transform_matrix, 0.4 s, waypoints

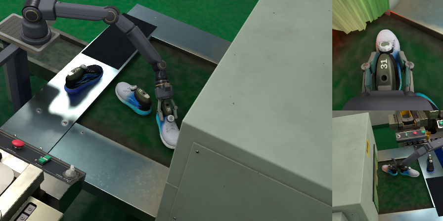R 784 9 83, 57 -57 -59, -75 -66 -8, 49. Camera 1126 -1209 1474, -19 66 -73, 89 43 15
matrix: 0.339 -0.749 0.570 0.784 -0.489 -0.658 -0.573 0.009 0.804 -0.084 -0.589 0.083; gripper: 0.049

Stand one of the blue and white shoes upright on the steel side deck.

matrix: 0.407 -0.769 0.494 0.711 -0.422 -0.638 -0.644 -0.011 0.810 0.053 -0.584 0.229; gripper: 0.039
